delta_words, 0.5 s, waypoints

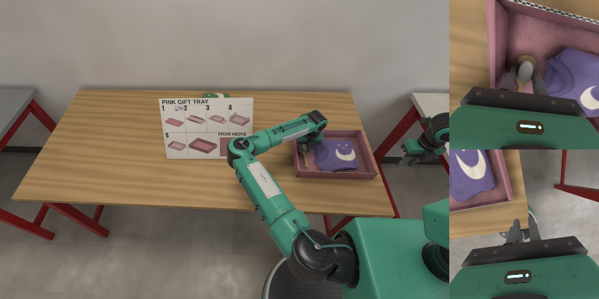R 667 791 481, 0 100 0, 100 0 -6, 19. L 353 956 668, 0 100 0, 100 0 -4, 35. Base. Camera 1777, -3 81 58, 100 4 0

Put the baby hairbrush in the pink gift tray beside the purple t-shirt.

R right 0 L down 6 close 7 B500500500
